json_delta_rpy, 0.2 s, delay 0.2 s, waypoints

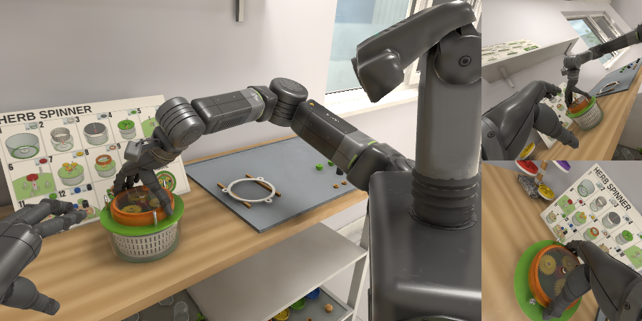R 573 -95 105, 0 0 -100, 99 -15 0, 96, tips 15 -26 117, 22 117 118, 4 116 120, -12 112 119, -29 108 100. L 503 158 181, 15 -75 -64, -12 63 -77, 96, tips 15 12 123, 21 -106 124, 4 -106 125, -13 -107 122, -28 -104 102. Base. Camera 182 385 467, 30 -86 -40, -94 -34 2

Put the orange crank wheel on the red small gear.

{"right": {"position": {"x": -0.1, "y": 0.5, "z": -2.6}, "rotation": {"roll": -0.1, "pitch": 0.0, "yaw": -0.4}, "thumb": {"thumb_x": -3.4, "thumb_y": 10.2, "thumb_z": 3.3}, "index": {"index_x": -2.0, "index_y": -18.4, "index_z": 6.1}, "middle": {"middle_x": 1.0, "middle_y": -9.8, "middle_z": 2.1}, "ring": {"ring_x": 1.8, "ring_y": -7.7, "ring_z": 2.3}}, "left": {"position": {"x": 0.0, "y": -0.7, "z": 0.1}, "rotation": {"roll": 0.2, "pitch": -0.2, "yaw": -0.1}}, "base": {"forward": -0.2, "left": 0.1, "turn_left": 0.1}}
